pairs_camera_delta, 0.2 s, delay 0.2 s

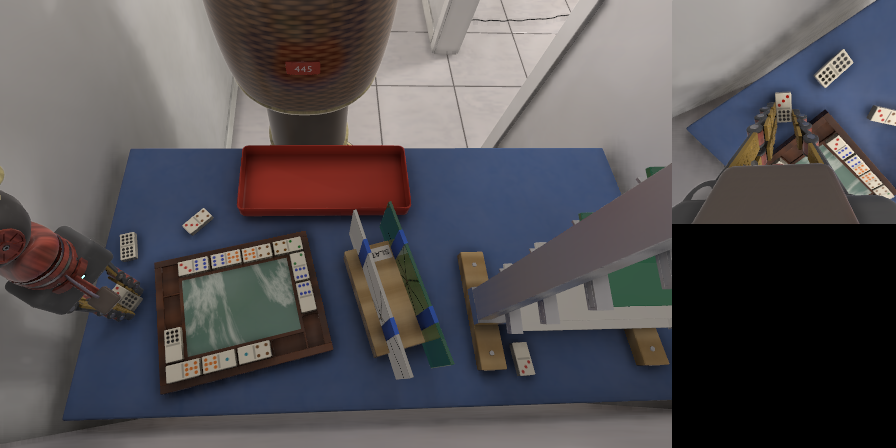R -341 119 576, -4 42 91, 46 -80 39, 25. Base. Camera 1374, 4 -41 -91

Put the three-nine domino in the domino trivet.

position x=+1 y=-4 z=-10 rotation rx=+0.0 ry=+0.2 rz=+0.2 grip=-7 | base forward=+0 left=+0 turn_left=+0.0
